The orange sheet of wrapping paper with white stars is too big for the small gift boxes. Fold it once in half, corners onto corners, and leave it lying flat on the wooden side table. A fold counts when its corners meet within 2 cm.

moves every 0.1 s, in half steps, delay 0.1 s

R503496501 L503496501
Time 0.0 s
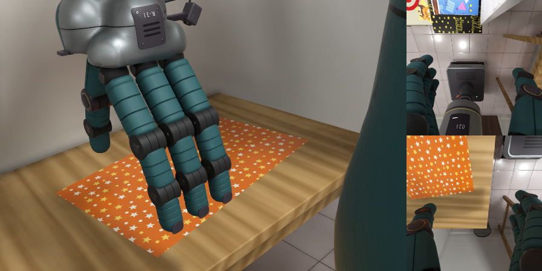C525 R472561363500600500567500426201t500381732i537616735m500616735r463616735e544391385 L522549253501600500434500575202t500620732i537383734m500383734r463383734e612396261

Ri500504499r500504499
Ri500517493r500517493
Ri500527487r500527487
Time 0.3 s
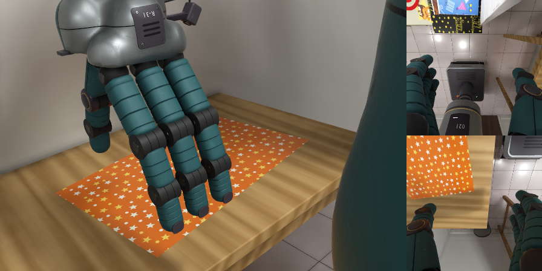C525 R472562363500600500567500426201t500381732i537622733m500616735r463622733e544391385 L522549253501600500434500575202t500620732i537383734m500383734r463383734e612396261

Ri500536478r500536478
hold
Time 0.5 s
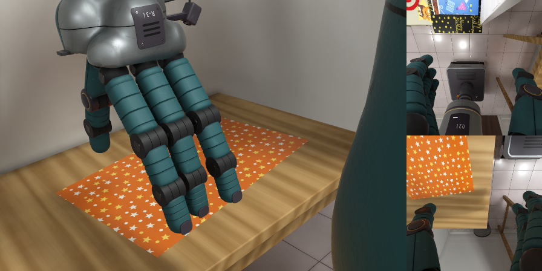C525 R472561363500600500567500426201t500381732i537644722m500616735r463644722e544391385 L522549253501600500434500575202t500620732i537383734m500383734r463383734e612396261

Ri500518487r500518487
Ri500510492r500510492
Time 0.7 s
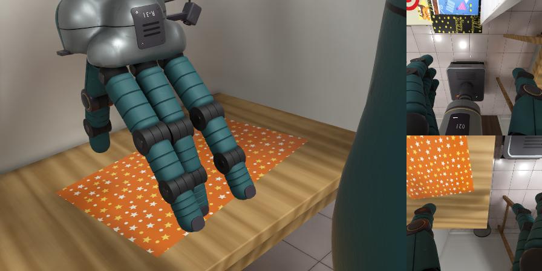C525 R472561363500600500567500426201t500381732i537658711m500616735r463658711e544391385 L522549253501600500434500575202t500620732i537383734m500383734r463383734e612396261

Ri500506495r500506495
Rt500501500
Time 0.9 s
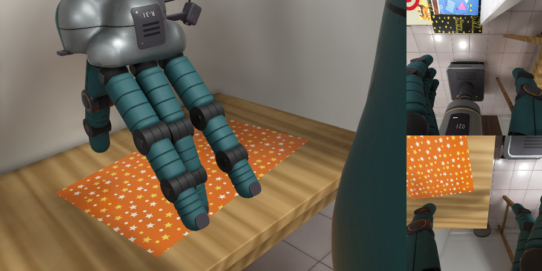C525 R472562363500600500567500426201t500380732i537663707m500616735r463663707e544391385 L522549253501600500434500575202t500620732i537383734m500383734r463383734e612396261

R504496507500504500500t500506500m500494500
R506498522500512500500t500511500m500489500
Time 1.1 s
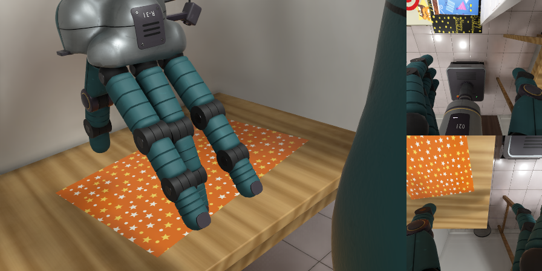C525 R472562363500600500566500425201t500383732i537664707m500615735r463664707e544391385 L521549253501600500434500575202t500620732i537383734m500383734r463383734e612396261

R507500540500524500500t500511500m500489500
R509502557500532500500t500510499m500489499
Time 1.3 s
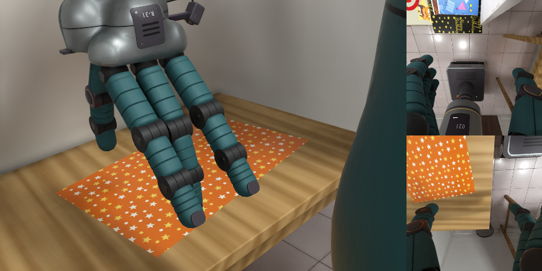C525 R473562367500600500559500420186t500391732i537664707m500606735r463664707e545391386 L521549253501600500434500575202t500620732i537383734m500383734r463383734e612396261

R512504565500536500500t500507500m500489500
R512506565501538502500t500506500m500489500
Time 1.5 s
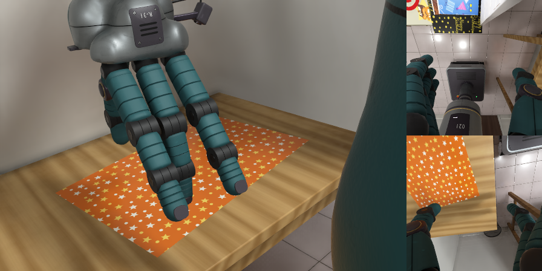C525 R474563374500600500548499412174t500396732i537664707m500598735r463664707e545391388 L522549253501600500434500575202t500620732i537383734m500383734r463383734e612396261

R512506565501538502500t500506500m500488500
R512508565500536500500t500507500m500489500
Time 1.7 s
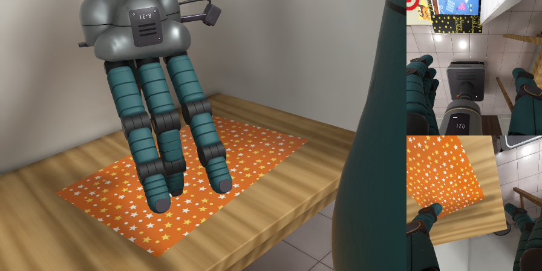C525 R474564381500600500534500406164t500399732i537664707m500591735r463664707e546391389 L522549253501600500434500575202t500620732i537383734m500383734r463383734e612396261

R511510567500536500500t500508500m500489500
R511510567502538499500t500508500m500488500
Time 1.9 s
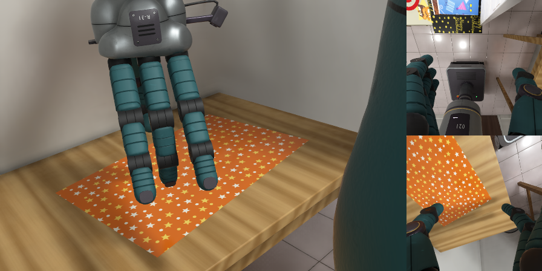C525 R475566388500600499521499402152t500404733i537664707m500584735r463664707e546391392 L522549253501600500434500575202t500620732i537383734m500383734r463383734e612396261

R512510565502538499500t500508499m500488500
R512512565501536502500t500509499m500488500
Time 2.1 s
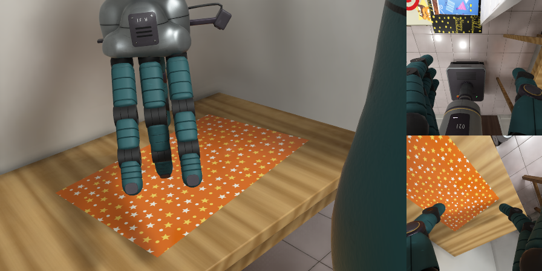C525 R476567395500600499505499400139t500409732i537664707m500577735r463664707e545392393 L521549253501600500434500575202t500620732i537383734m500383734r463383734e612396261

R510514566501536502500t500509500m500488500
R511512567502536499500t500509500m500488500
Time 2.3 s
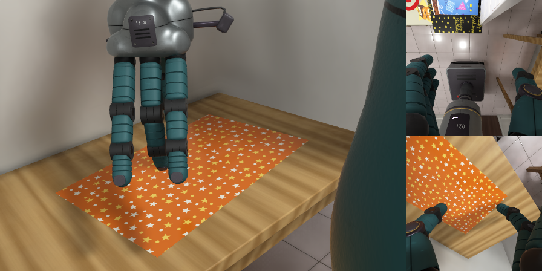C525 R477569402500600499491499400127t500414732i537664707m500569735r463664707e545393395 L522549253501600500434500575202t500620732i537383734m500383734r463383734e612396261

R510512566502536499500t500510500m500488500
R512514565503536501500t500511500m500488500
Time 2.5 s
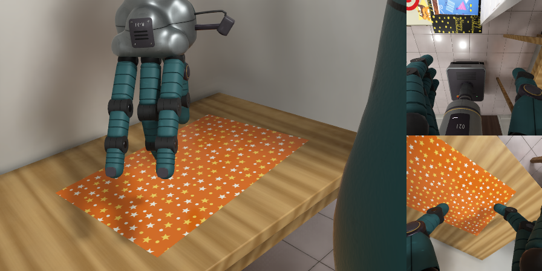C525 R478571410501600499477500403115t500419732i537664707m500562735r463664707e544395397 L521549253501600500434500575202t500620732i537383734m500383734r463383734e612396261

R512518565501536502500t500511500m500488500
R512518565501538502500t500510500m500490500
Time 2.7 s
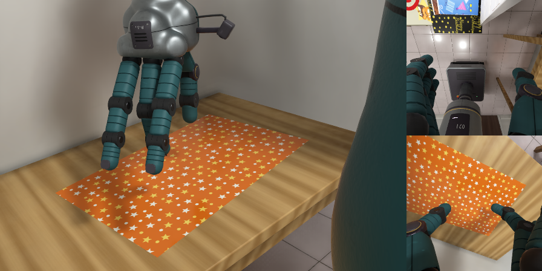C525 R479573416500600500464500407101t500425732i537664706m500555735r463664706e543396399 L521549253501600500434500575202t500620732i537383734m500383734r463383734e612396261

R511520567501538502500t500510500m500495500
R512522565501536502500t500511500m500496500
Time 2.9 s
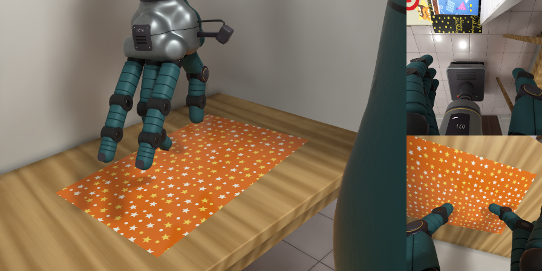C525 R479576424500600499450499413090t500431732i537664706m500550735r463664706e541398401 L522549253501600500434500575202t500620732i537383734m500383734r463383734e612396261

R509520557502532499500t500512500m500498500
R507514544502524499500t500512500
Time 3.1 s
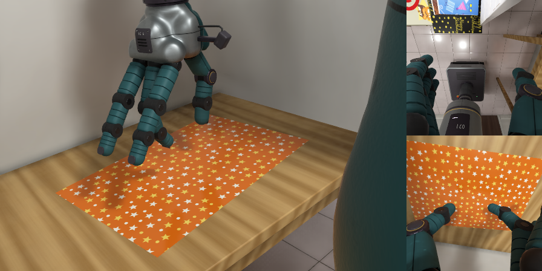C525 R480579430500600499439500421082t500438732i537664706m500548735r463664707e539401403 L522549253501600500434500575202t500620732i537383734m500383734r463383734e612396261

R505506525501514502500t500512500
R506500510t500505499i500497503m500490498r500497503 L503498498
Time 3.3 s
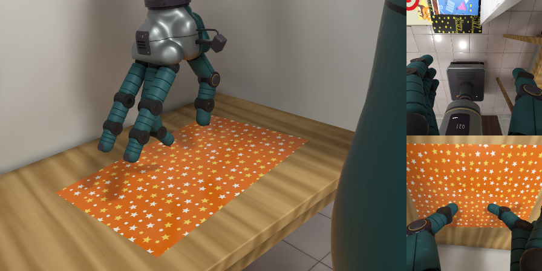C525 R481580433500600499434500425075t500445732i537664706m500548735r463664706e538402404 L521549253501600500434500575202t500620732i537383734m500383734r463383734e612396261

Rt500502500i500501500m500499500r500501500
Rt500503500i500501500m500498500r500501500
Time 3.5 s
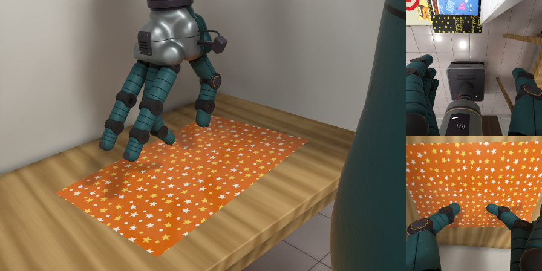C525 R481580434500600499434499425068t500447732i537663707m500543734r463663707e539402404 L522550253501600500434500575202t500620732i537383734m500383734r463383734e612396261

Rm500505501
L503496501
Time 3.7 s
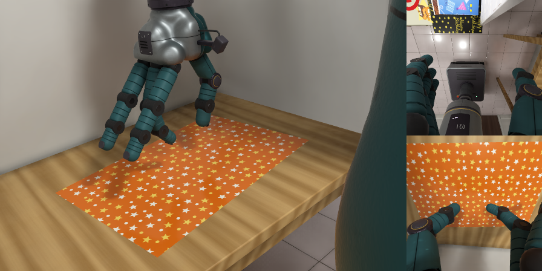C525 R481580433500600500434500424068t500449732i537664707m500545734r463664707e539402404 L522550253501600500434500575202t500620732i537383734m500383734r463383734e612396261

Rt500501500
R504494500
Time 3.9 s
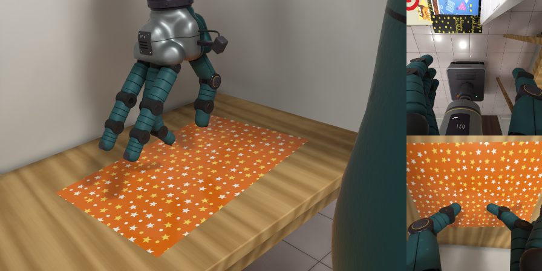C525 R481580433500600500435500424069t500449732i537664707m500547735r463664707e539402404 L521550253501600500434500575202t500620732i537383734m500383734r463383734e612396261

hold
hold
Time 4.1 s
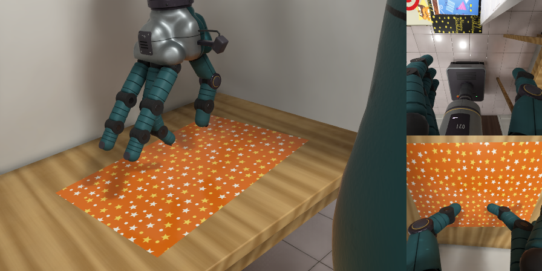C525 R481580433500600500435500424070t500449732i537664706m500547735r463664706e539402404 L522549253501600500434500575202t500620732i537383734m500383734r463383734e612396261

hold
R503522498
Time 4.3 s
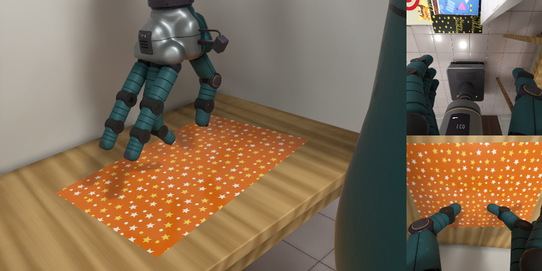C525 R481580433500600500435500424070t500449732i537664706m500547735r463664706e539402404 L522549253501600500434500575202t500620732i537383734m500383734r463383734e612396261

R502546496
R504560495502500499500
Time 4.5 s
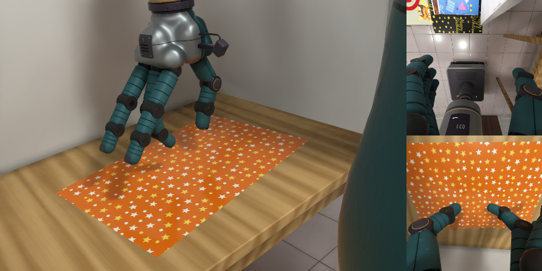C525 R481585433500600500434500424070t500449732i537664706m500548735r463664706e536405405 L522549253501600500434500575202t500620732i537383734m500383734r463383734e612396261

R502554496
R502542496e469538499
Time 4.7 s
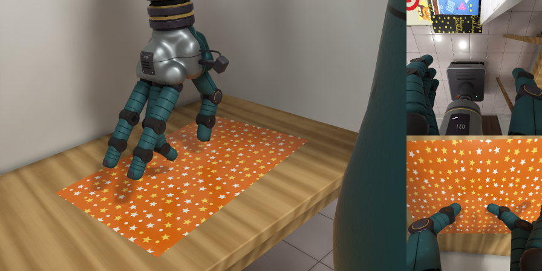C525 R481592433501600500434501424070t500449732i537664706m500548735r463664706e532409405 L521550253501600500434500575202t500620732i537383734m500383734r463383734e612396261

R503528498e478528501
R504518500e483522503
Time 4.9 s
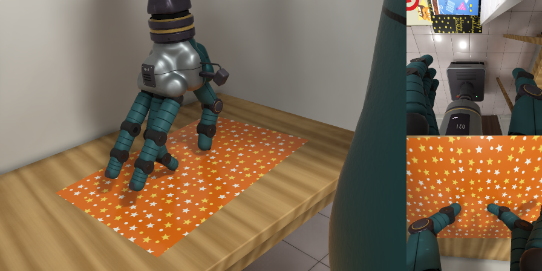C525 R481596432501600500434501424070t500449732i537664706m500548735r463664706e530412404 L522550253501600500434500575202t500620732i537383734m500383734r463383734e612396261

R503514501
R503516501
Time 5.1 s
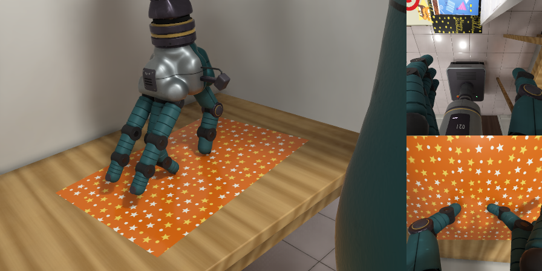C525 R481596432500600500434500424069t500449732i537664706m500547734r463664706e530413405 L522549253501600500434500575202t500620732i537383734m500383734r463383734e612396261

R503518501
Rm500501501
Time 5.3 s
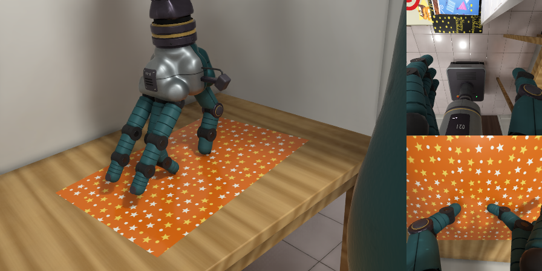C525 R481596432500600500435500424069t500449732i537664706m500547734r463664706e529413405 L522549253501600500434500575202t500620732i537383734m500383734r463383734e612396261

hold
R505518501m500502502
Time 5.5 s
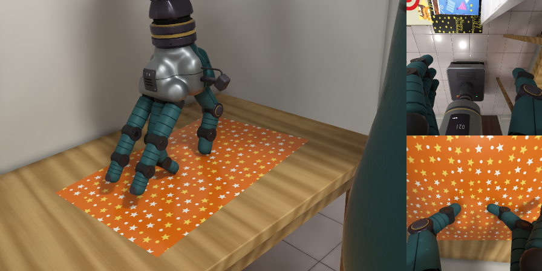C525 R481596432500600500435500424069t500449732i537664706m500547733r463664706e529413405 L522549253501600500434500575202t500620732i537383734m500383734r463383734e612396261

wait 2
R504514500t500503500i500496503m500496501r500496503
R503510501t500505500i500490508m500493500r500490508
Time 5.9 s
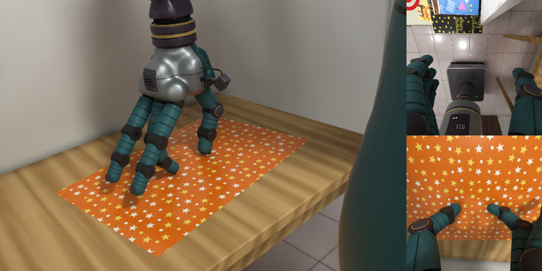C525 R481596432500600500435500424069t500449732i537664707m500547733r463664707e530413405 L522549253501600500434500575202t500620732i537383734m500383734r463383734e611396261

Rt500505499i500490508r500490508
R505510501i500490508r500490508
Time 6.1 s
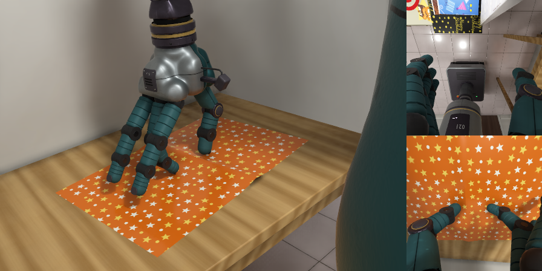C525 R481596432500600500434500424066t500451732i537658712m500545733r463658712e529413405 L522550253501600500434500575202t500620732i537383734m500383734r463383734e612396261

R506508499500500500500t500503500i500490507m500497500r500490507
Ri500489507m500499501r500489507
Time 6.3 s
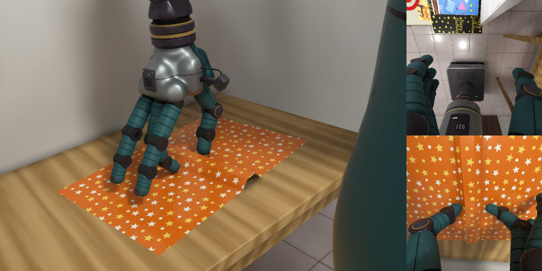C525 R481596432500600500434500424062t500452731i537652716m500543733r463652716e530413405 L522550253501600500434500575202t500620732i537383734m500383734r463383734e612396261

Rt500503500i500494504m500497500r500494504
Rt500511498m500485497
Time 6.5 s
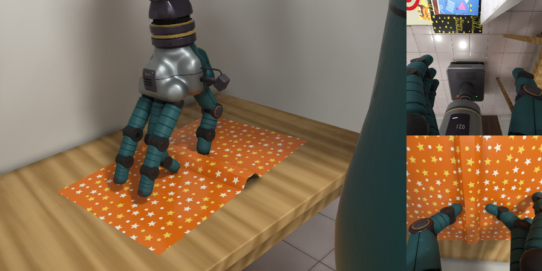C525 R481596433500600500434500425062t500453731i537645721m500543733r463645721e530413405 L522549253501600500434500575202t500620732i537383734m500383734r463383734e612396261

Rt500520495i500497503m500472492r500497503
Rt500525493i500491506m500466489r500491506
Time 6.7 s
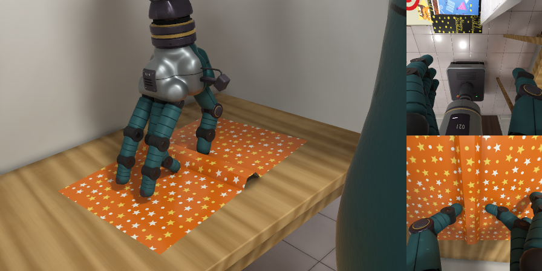C525 R481597433501600501434501425049t500457730i537644721m500534731r463644721e529413405 L522549253501600500434500575202t500620732i537383734m500383734r463383734e612396261

Rt500523494i500489506m500474491r500489506
Rt500517497i500491505m500484496r500491505
